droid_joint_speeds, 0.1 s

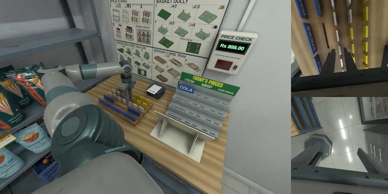R joints -15 130 20 118 -55 74 -145, 457 -391 351, 0 0 -100, 0 -100 0, 128. L joints 111 106 -118 110 -98 85 121, 331 658 79, 0 0 -100, 91 42 0, 27. Torso joints 765. Base. Head 57 41. Camera 99 72 639, 41 64 -65, 84 -54 0

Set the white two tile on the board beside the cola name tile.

[0.00, 0.00, 0.00, 0.00, 0.00, 0.00, 0.00, 0.00, 0.01, -0.02, -0.12, -0.02, -0.03, -0.10, 0.01, 0.79, 0.000, 0.000, 0.000, 0.00, 0.00, 0.00]
